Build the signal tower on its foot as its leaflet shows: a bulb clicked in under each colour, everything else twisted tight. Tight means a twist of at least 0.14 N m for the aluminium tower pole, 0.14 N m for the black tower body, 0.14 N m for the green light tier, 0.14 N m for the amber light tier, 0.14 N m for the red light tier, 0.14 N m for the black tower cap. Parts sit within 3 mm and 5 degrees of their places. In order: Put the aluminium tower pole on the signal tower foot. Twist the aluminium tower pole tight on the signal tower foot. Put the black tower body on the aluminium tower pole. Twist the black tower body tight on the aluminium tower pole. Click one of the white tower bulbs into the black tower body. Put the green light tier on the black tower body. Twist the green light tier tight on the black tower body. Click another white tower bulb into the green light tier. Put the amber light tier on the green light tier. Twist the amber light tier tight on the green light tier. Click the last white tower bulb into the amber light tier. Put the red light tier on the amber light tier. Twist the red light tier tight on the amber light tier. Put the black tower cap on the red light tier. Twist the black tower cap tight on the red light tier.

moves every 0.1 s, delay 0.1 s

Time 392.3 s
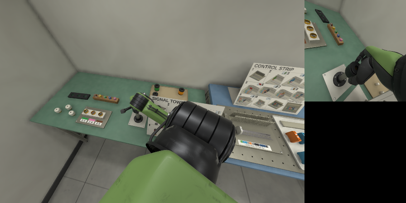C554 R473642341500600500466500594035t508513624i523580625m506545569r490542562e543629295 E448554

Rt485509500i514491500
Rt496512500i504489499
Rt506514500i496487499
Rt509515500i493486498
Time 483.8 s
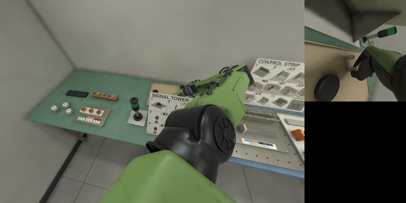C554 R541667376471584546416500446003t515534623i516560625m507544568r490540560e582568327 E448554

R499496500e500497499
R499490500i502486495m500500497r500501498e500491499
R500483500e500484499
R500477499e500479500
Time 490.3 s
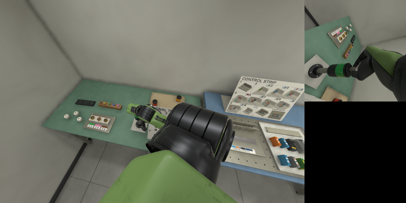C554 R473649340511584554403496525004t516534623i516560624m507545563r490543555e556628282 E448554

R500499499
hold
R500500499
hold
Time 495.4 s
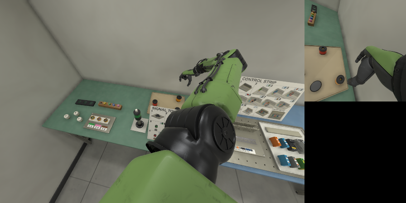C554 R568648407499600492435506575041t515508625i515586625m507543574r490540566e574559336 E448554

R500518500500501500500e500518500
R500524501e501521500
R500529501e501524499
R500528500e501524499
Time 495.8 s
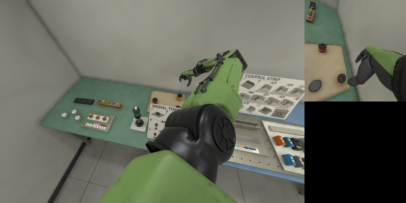C554 R568649407499600492436505576041t515508625i515586625m507543574r490540566e574559336 E448554

R500524501e500523500
R500523502e500523500
R500523502e500522500
R500524501e500523500
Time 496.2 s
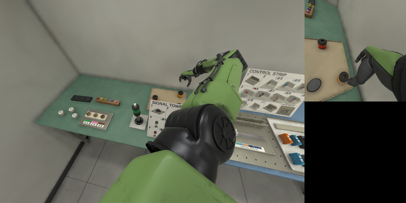C554 R568649407499600492436505576041t515508625i515586625m507543574r490540566e574559336 E448554

R500523501e500522500
R500524501e500523500
R500524501e500523500
R500524500e500523500
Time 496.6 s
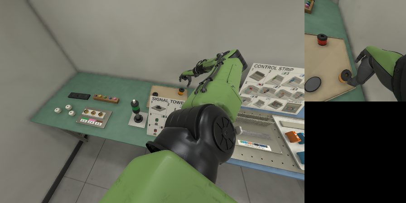C554 R568649407499600492436505576041t515508625i515586625m507543574r490540566e574559336 E448554

R500524501e500523500
R500522501e499522501
R500517501e498520501
R500510501e499513501
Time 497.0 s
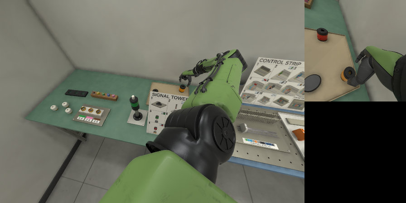C554 R568649407499600492435506576041t515508625i515586625m507543574r490540566e574559336 E448554

hold
hold
hold
hold
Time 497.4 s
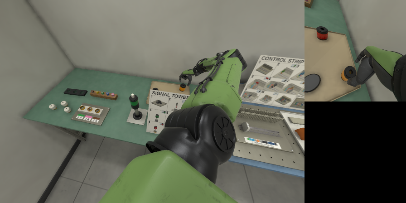C554 R568648407499600492435506576041t515508625i515586625m507543574r490540566e574559336 E448554

hold
R500506499501503500500
R500512499502507499500
R500517499503510499500
R500518499503511498500
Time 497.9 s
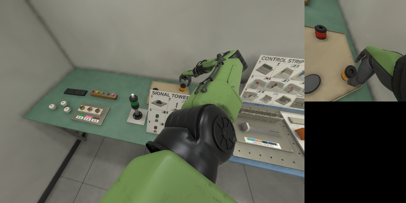C554 R568651407499600493440505580041t515508625i515586625m507543574r490540566e575560335 E448554

R500517499504511499500
R500515499504509499500t500502500i500497501
R499510499503506499500i500495501
R499506499502504500500t500507500i500490500m500500498r500501498
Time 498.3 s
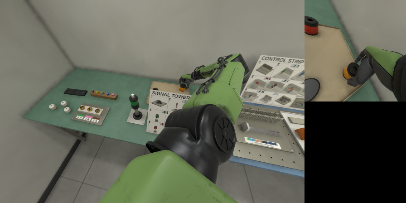C554 R568658407500600498452501588040t515509625i515584625m507543574r490540566e577562333 E448554

Rt500499500i500499500m500500501r500500501
Rt500506499i500495499m499500500r500500499
Rt500499500i500504500m499500501r500500501
Rt500504500i500495500
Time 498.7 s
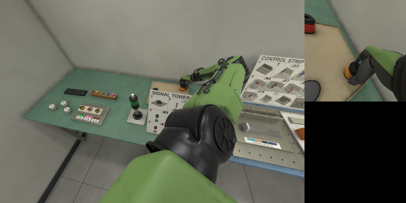C554 R568659407500600500454500589032t515514624i515578625m506543574r490540565e578563333 E448554

Rt500504500i500495500r500500501
Ri500495500
Rt500505500i500499500
Ri500495499
Rt500510498i501488498m501500497r500500497
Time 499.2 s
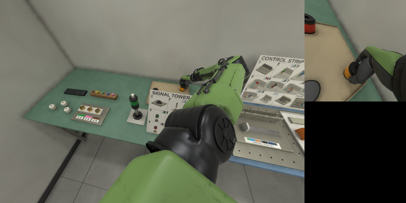C554 R568659407500600500454500589029t515516625i515577625m506543574r490540566e578563333 E448554

Rt501515498i502483497
Rt501515497m500500497r500500497
Rt501517497i502484497m500500497r500500497
Ri501484497m500500497r500500497
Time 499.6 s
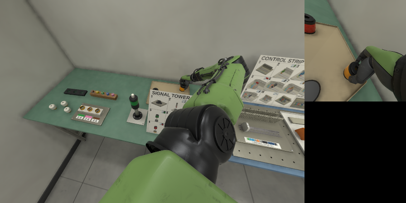C554 R568659407500600500454500589027t515516624i516574625m506543571r490540563e578563333 E448554

Rm500500497
Rm500500497r500500497
hold
R500498500m500500497r500501497
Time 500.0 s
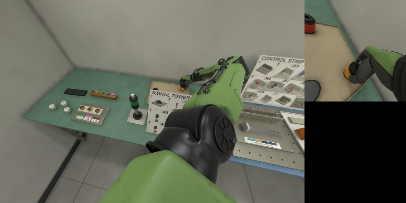C554 R568659407500600500454500589027t515517624i515574625m506544567r490540559e578563333 E448554

R500494500e500494500
R500488500e500488500
R500481500m500501498r500501499e500482500
R500476499e499477501
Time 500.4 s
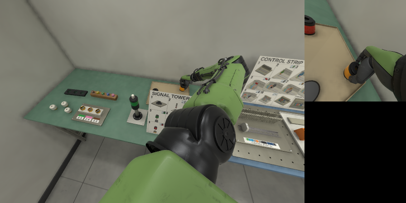C554 R568659407500600500454500589027t515517624i515574625m506544564r490541557e577561333 E448554

R499471499e498474502
R499472499m500501499r500501499e498475502
R499473499e499476501
R500474498e500477501
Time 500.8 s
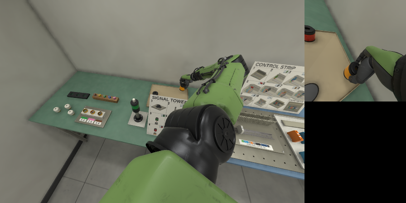C554 R568658407499600499454501589028t515517624i515574625m506545563r490542556e577561333 E448554

R500475498e500477500
R500474498e500477500
R499475498e500477500
R499475498e500477500
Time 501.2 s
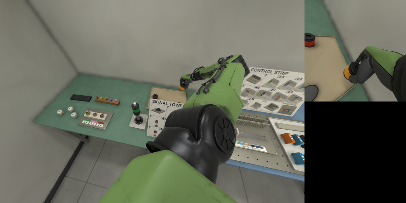C554 R568658407499600499454501589028t515517624i515574625m506545562r490543556e577561333 E448554

R500475498e500477500
R500474498e500477500
R500475498e500477500
R499476498e500477500
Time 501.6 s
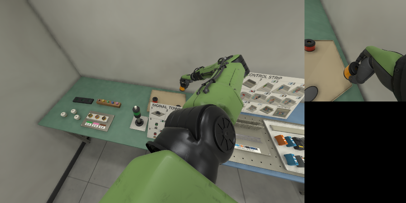C554 R568658407499600499454501589028t515517624i515574625m506545562r490543556e577561333 E448554

R499478498e501478499
R499482498e502481498
R500490498e501489499
hold
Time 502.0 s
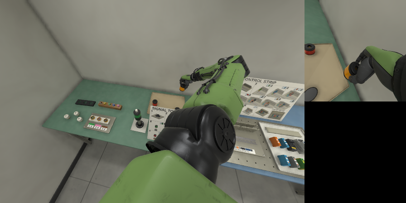C554 R568659407500600500454500589028t515517624i515574625m506545562r490543556e578563333 E448554

hold
R500499501
hold
hold
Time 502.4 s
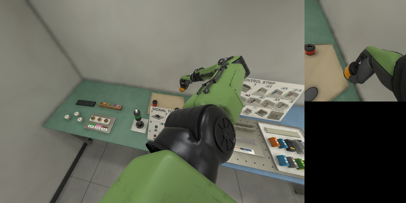C554 R568659407500600500454500589028t515517624i515574625m506545562r490543556e577563332 E448554

R486504498501501500500
R472508495502502500500
R458511491503502500500
R451510487504503500500
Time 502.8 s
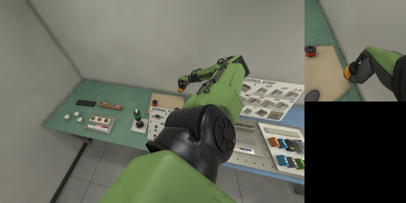C554 R560661406500600501456499590028t515517624i515574625m506545562r490543556e577562333 E448554

R447507483505503500500
R448503480506503501500
R450500477507503501500
R451496474507504502500
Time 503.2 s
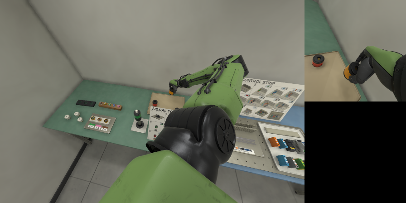C554 R539664399500600509460492591028t515517624i515574625m506545562r490543556e578564332 E448554

R452492471507504502500
R454488470506503502500
R455485469506503501500
R457483469506503501500
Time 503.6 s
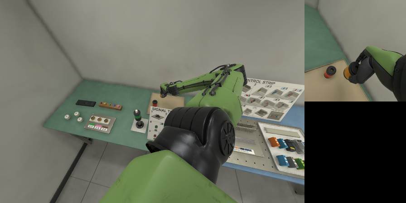C554 R519660387498598518465483592028t515517624i515574625m506545562r490543556e580573327 E448554

R458481469505503501500
R459478470503503501500
R459476470502503501500
R460475470500503501500
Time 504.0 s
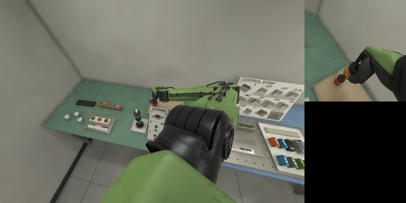C554 R502652375498597524470476592028t515517624i515574625m506545562r490543556e578593318 E448554

R462474468498502501500
R465474466496501500500
R468475463494500500500
R470477461492499500500
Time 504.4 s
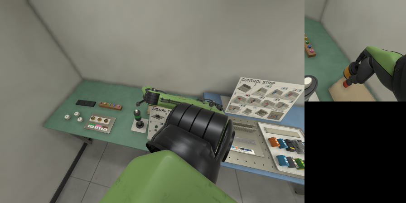C554 R486641361498598521472479594028t515517624i515574625m506545562r490543556e563614309 E448554

R473483459490498500500
R476489460488498500500
R482498469489498499500
R488505481492498499500
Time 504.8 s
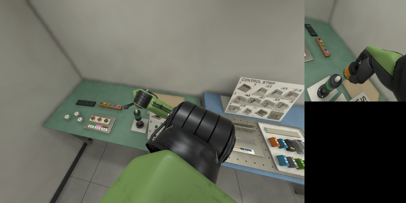C554 R476635344498600507470493595028t515517624i515574625m506545562r490543556e545627300 E448554

R494508491495499499500
R498507497497500499500
hold
R500502500
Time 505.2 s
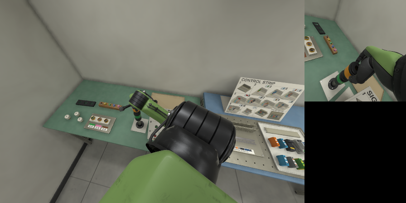C554 R474637341499600500469500595028t515517624i515574625m506545562r490543556e541629297 E448554

hold
hold
hold
R499502500500499500500
R498504500500498499500
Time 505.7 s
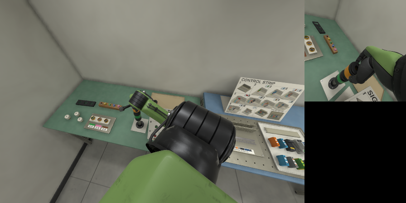C554 R474638341499600500469500595028t515517624i515574625m506545562r490543556e541629297 E448554

R498508500500498499500
R499512500500498500500
R500514499500498500500
R500512499500498500500
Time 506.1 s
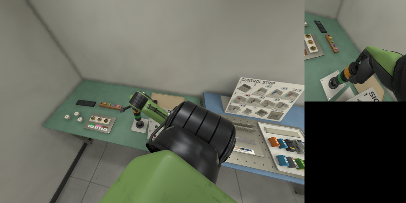C554 R473642341500600500466500594028t515517624i515574625m506545562r490543556e543629295 E448554

R500510500500498500500
R500508500
R500505500500499501500
R500504499
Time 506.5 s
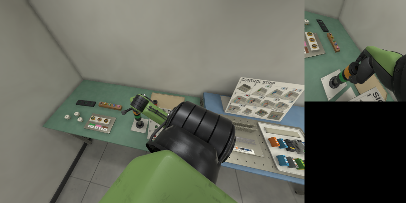C554 R473646341500600500464500593028t515517624i515574625m506545562r490543556e545629293 E448554

R500504500500499500500
R500504500
hold
hold
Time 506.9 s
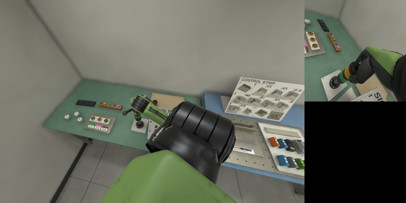C554 R473647341500600500463500593028t515517624i515575625m506545562r490543556e545629292 E448554

hold
Rt500511498i501489498m500500501
Rt500500499i501500500m500500502r500500502
Rt500495500i501505500r500499502
Rt495496500i506504500m500500503r500499503
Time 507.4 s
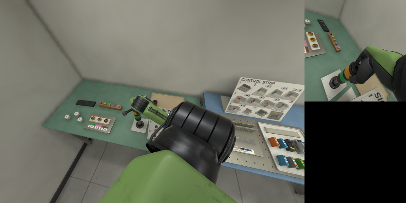C554 R473647341500600500463500593030t515515624i515577625m506545564r490543557e545629292 E448554

Rt487500501i513500500
Rt480506500i519494500m500499502r500500502
Rt481509499i517491500m500500502
Rt490510500i509490500r500500502
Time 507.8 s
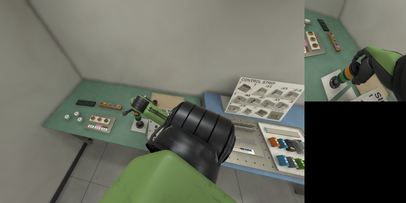C554 R473648341500600500463500593026t496518624i534574625m506545567r490542559e545629292 E448554

Rt501512501i500489499
Rt508514501i493487498m500500501
Rt512512501i492489498
hold
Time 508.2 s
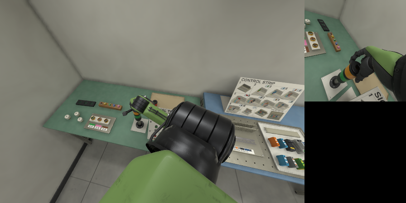C554 R473647341500600500463500593017t495524625i535567625m506545568r490542561e545629292 E448554

Rt512509500i492490497
Rt512509499i491491497m500500501
Rt513509499i490491497r500500501
Rt514510498i490491497
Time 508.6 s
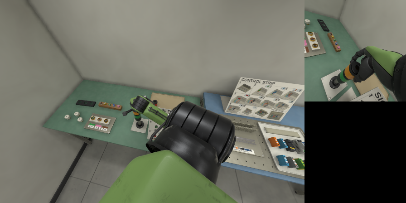C554 R473648341500600500463500593023t501520625i529570626m506545569r490542561e546629292 E448554

Rt514511498i490490497
Rt513513497i491489497
Rt511514497i492488497
Rt505501499i494501499
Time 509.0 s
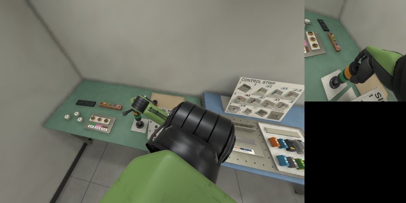C554 R473648341500600500463500593028t513516625i518574625m506545569r490542562e546629292 E448554

Rt502498500i497503500
Rt500496500i499505500
Rt497497500i503503500
Rt490500500i510501500
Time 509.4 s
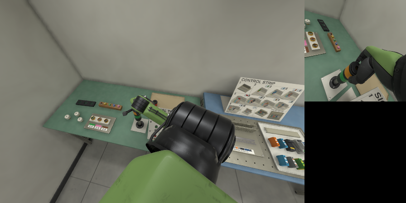C554 R473647341500600500463500593034t515513625i515578625m506545569r490542562e545629292 E448554

Rt482504500i518496500
Rt480509499i520492500
Rt486510499i513491500
Rt497512500i503489499
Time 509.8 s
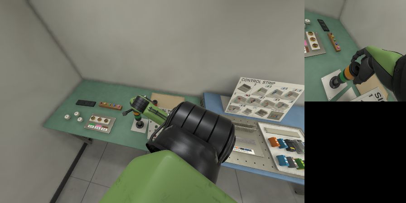C554 R473647341500600500463500593024t493520624i536572625m506545569r490542562e545629292 E448554

Rt506513500i495487498
Rt510515500i492486497
Rt512510501i493489498
Ri492490498
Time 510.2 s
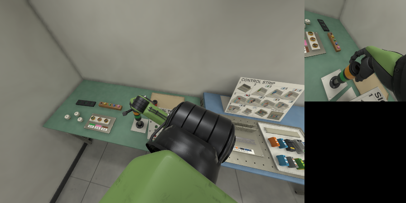C554 R473647341500600500463500593016t495525624i536567625m506545569r490542562e545629292 E448554

Rt513508500i491491497
R499500500t513509499i489491497
Rt514509498i489491497
Rt515510498i489490497
